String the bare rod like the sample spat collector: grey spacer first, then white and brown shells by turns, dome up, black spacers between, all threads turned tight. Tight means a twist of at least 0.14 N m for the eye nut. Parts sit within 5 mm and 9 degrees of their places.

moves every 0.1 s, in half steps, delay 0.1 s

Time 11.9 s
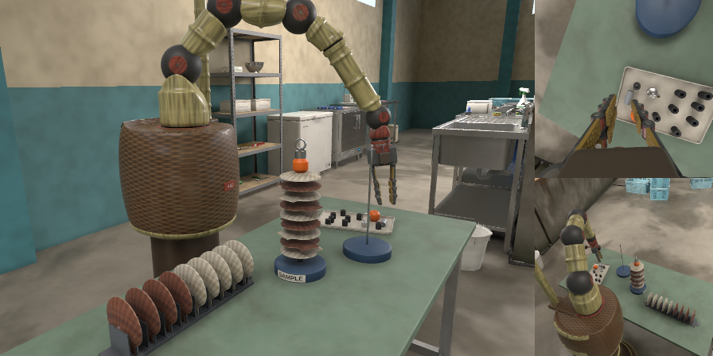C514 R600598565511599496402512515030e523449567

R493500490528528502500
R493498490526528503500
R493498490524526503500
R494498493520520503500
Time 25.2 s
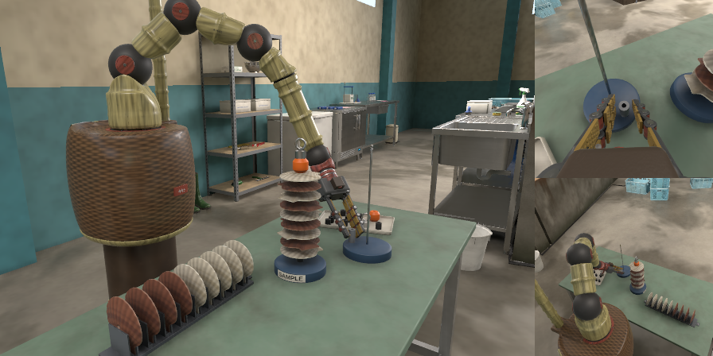C514 R561607519528569434408499460034e488469563

hold
hold
R496496499500500500475
hold
hold
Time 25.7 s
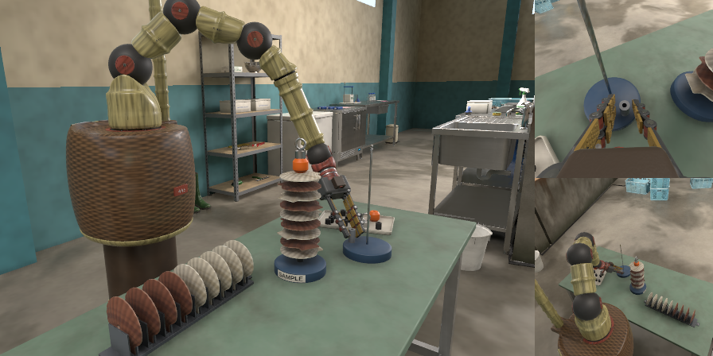C514 R561607519528571435408499461034e488468562

hold
hold
R498496499
hold
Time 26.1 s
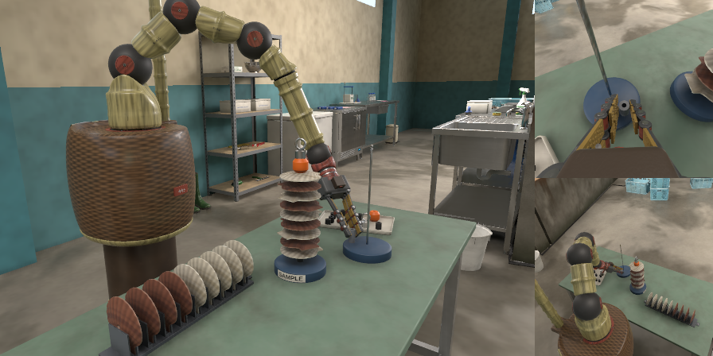C514 R561607519528571435408499461019e488468562

hold
hold
hold
R496482501
R495462506
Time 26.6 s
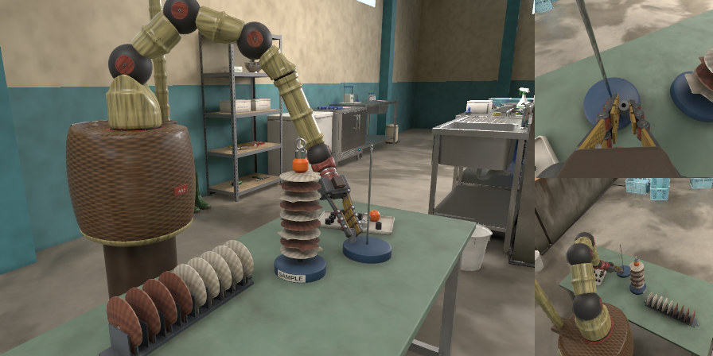C514 R561607519528571435408499461018e488467562

R493430510
R489404514
R491386513
R492382509
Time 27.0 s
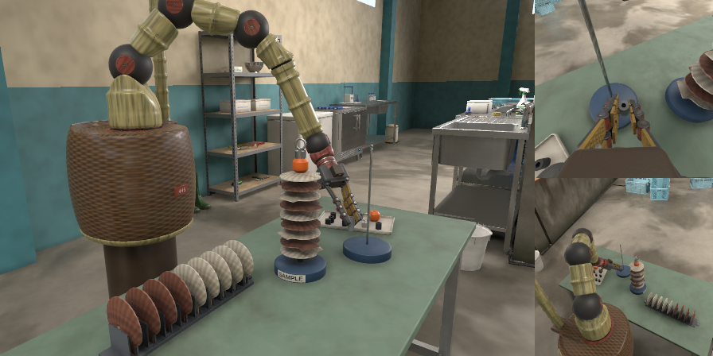C514 R560595521528570435408500460018e485457563

R496382501
R497382497501504502500
R498380494
R498380494498504501500
